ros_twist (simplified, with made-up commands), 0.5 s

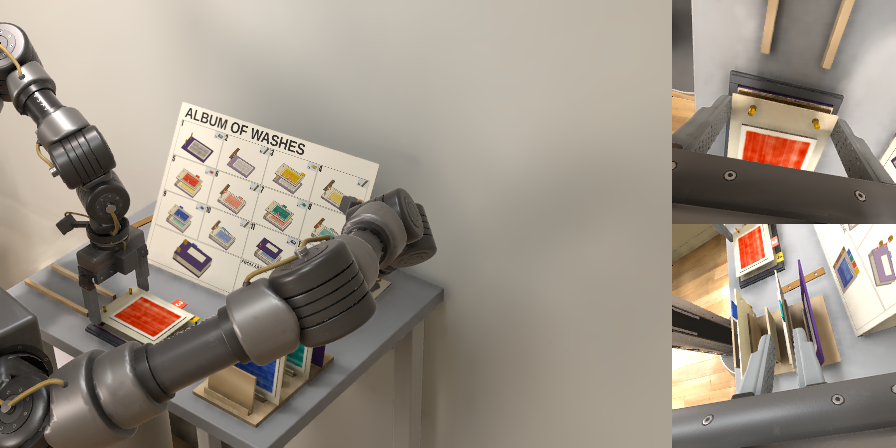R 549 -216 154, -28 67 -69, 96 15 -24, 20. L 409 115 40, 0 0 -100, 99 16 0, 99. Camera -325 -1206 1136, 57 61 -54, 72 -69 -2

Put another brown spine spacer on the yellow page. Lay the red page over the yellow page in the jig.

right_twist: {linear: {x: 0.000, y: 0.000, z: 0.000}, angular: {x: 0.00, y: 0.00, z: 0.00}}
right_gripper: {position: 0.020}
left_twist: {linear: {x: 0.000, y: 0.001, z: -0.022}, angular: {x: 0.00, y: 0.00, z: 0.00}}
left_gripper: {position: 0.097}
